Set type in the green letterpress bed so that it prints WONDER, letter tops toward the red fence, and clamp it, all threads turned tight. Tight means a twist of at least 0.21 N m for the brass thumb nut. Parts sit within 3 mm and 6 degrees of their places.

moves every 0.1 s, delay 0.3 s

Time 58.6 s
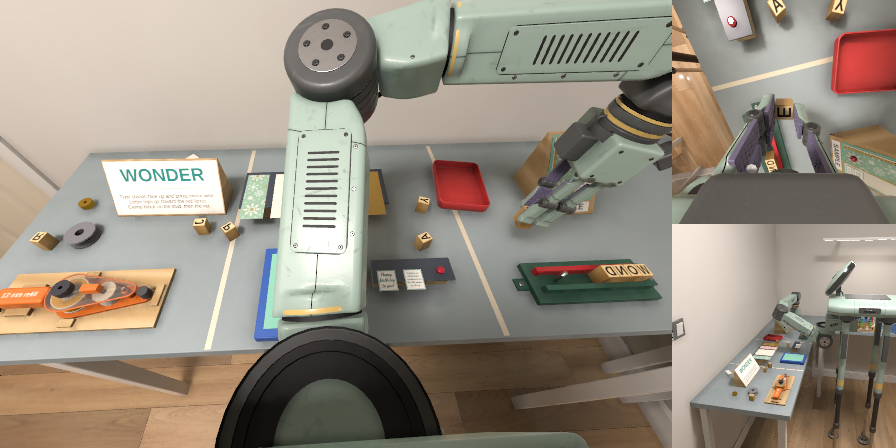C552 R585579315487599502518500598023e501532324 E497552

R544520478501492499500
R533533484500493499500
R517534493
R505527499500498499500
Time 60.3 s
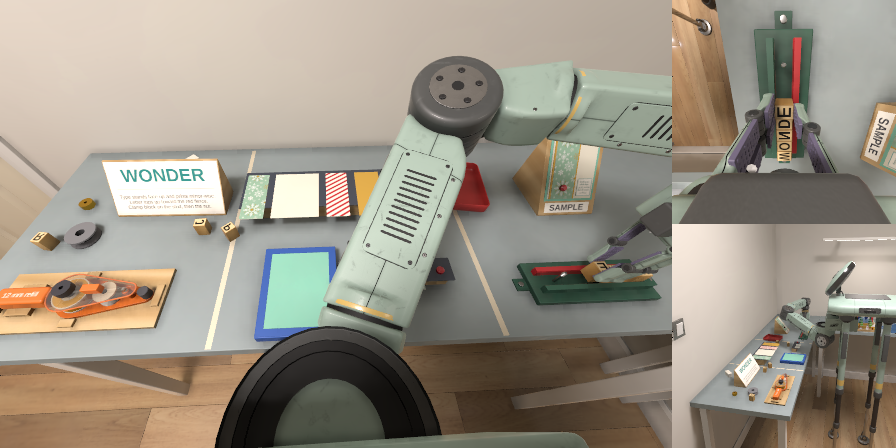C552 R615597299488599500498500600023e535541321 E497552

R501505500
R501505500
R502503500
R502501500
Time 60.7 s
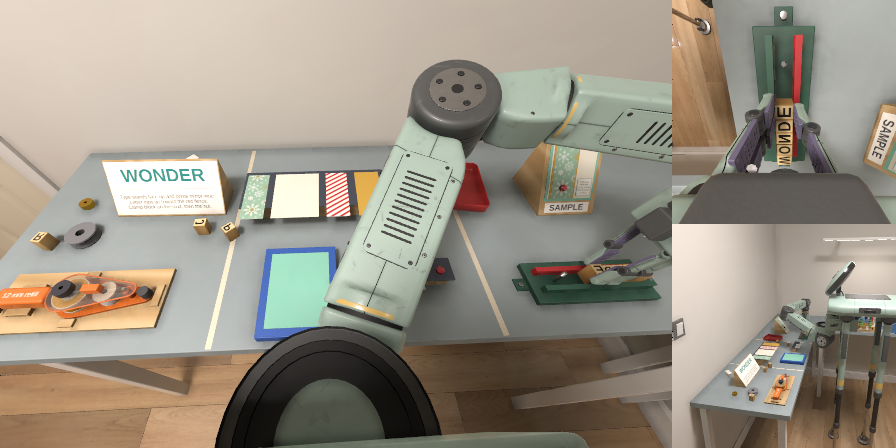C552 R615599299488599500498500600023e535542321 E497552

R502501500
R501501501500500500510
R500501501500500500509
hold
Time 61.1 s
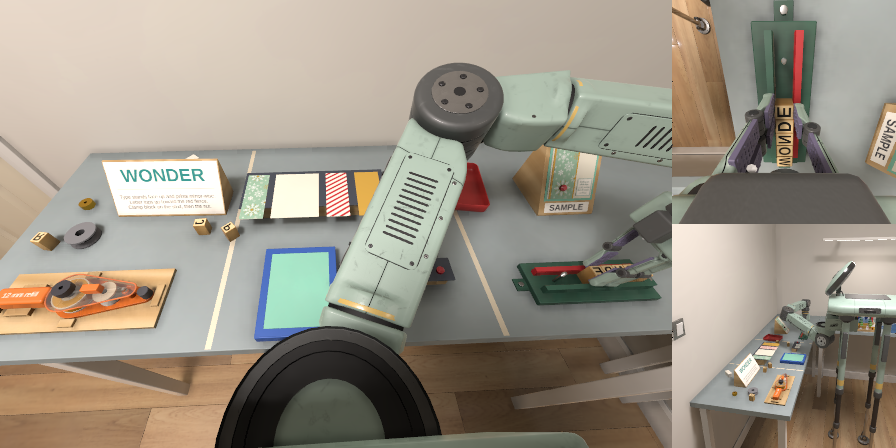C552 R616600299488599500498500600023e536543321 E497552

hold
hold
hold
hold
hold
